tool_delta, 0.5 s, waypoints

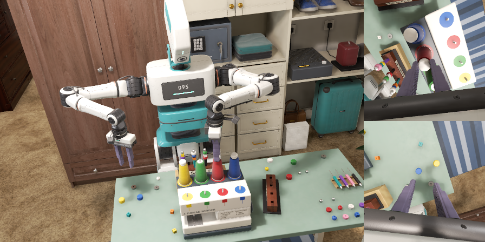R -352 1039 1297, 0 100 0, -91 0 41, 44. L 67 960 1207, 0 100 0, -16 0 -99, 28. Base. Camera 1270, -5 54 84, 100 9 0

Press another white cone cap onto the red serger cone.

R500500500 L501500517500500500492 B500500500
